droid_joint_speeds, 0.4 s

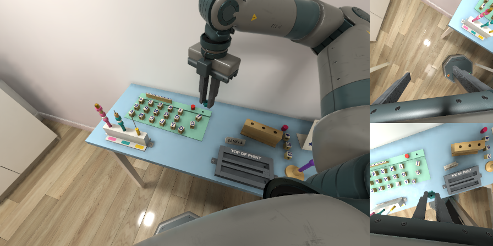R joints 93 49 -74 132 -76 102 -32, 439 -218 281, -1 -1 -100, -89 -45 1, 21. L joints 117 77 -86 117 -69 114 -135, 424 457 389, 0 0 -100, 0 -100 0, 128. Torso joints 834. Base. Camera 125 -25 643, 57 -21 -80, -35 -94 0

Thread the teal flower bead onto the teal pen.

[0.08, -0.69, -0.20, -0.60, -0.13, -0.12, -0.37, 0.88, 0.00, 0.01, 0.00, 0.01, 0.00, 0.00, 0.00, 0.00, 0.003, 0.000, 0.000, 0.000]
